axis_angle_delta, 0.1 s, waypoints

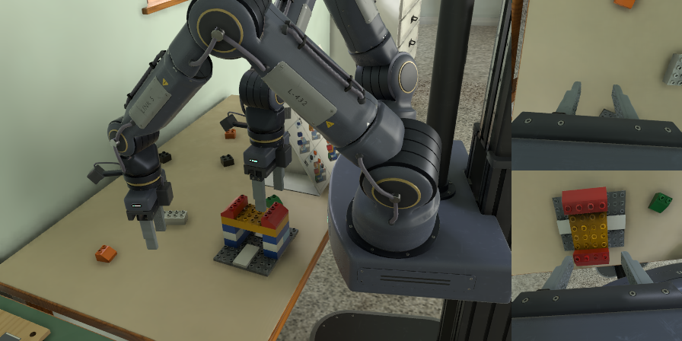R 294 72 135, 0 0 -100, -28 -96 0, 73. L 510 167 92, 0 0 -100, 9 -100 0, 47. Base. Camera 141 847 639, 20 -85 -49, -98 -18 -7

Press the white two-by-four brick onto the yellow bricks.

right position: 4.3 -6.8 2.6; rotation: -0.58 0.70 -0.42 0.2; gripper: 4.8
left position: 1.8 -7.6 -0.6; rotation: 0.92 0.38 -0.12 0.1
base: 0.0 0.0 0.0
